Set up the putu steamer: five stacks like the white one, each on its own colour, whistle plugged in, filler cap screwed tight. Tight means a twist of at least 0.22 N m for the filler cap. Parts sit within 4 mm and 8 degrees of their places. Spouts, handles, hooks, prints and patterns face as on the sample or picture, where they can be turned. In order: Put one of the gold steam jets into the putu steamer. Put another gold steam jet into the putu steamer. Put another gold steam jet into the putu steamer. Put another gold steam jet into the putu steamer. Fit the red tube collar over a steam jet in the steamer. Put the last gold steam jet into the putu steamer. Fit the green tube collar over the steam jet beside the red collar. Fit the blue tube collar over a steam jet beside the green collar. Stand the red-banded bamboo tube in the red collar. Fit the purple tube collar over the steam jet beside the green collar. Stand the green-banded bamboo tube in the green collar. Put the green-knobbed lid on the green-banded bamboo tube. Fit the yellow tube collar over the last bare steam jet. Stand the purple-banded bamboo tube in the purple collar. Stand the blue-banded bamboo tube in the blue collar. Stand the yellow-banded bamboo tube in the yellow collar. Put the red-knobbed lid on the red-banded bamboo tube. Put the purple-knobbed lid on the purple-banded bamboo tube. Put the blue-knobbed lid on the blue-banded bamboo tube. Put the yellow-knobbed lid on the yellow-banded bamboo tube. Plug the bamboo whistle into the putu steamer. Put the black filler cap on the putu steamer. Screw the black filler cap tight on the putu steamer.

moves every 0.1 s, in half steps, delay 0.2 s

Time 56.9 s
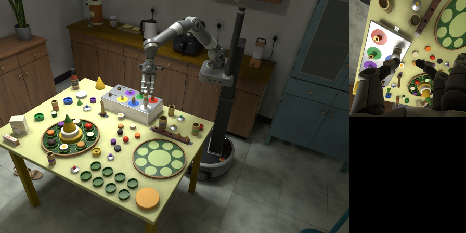C537 R475742650498600494499494400040t500468675i530622659m500530678r470624657e543653724

R572548446
R570554447500502500500
R569558448
R568562450499502498500
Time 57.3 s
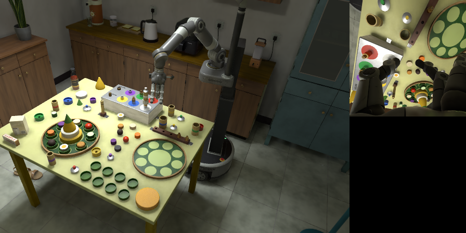C537 R492752637499600494497494400040t500468675i530622659m500530678r470624657e548652718

R566562451e515516460
R564564452500502500500
R564566452
R563568455498502501500
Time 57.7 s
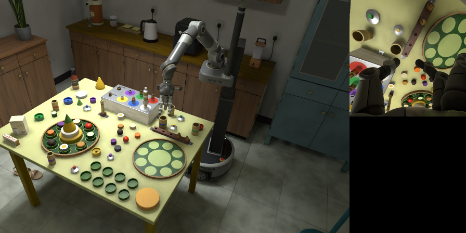C537 R507766626500600494495494400040t500468675i530622659m500530678r470624657e551655709

R563568455
R563568455497502499500
R559568456
R549566463
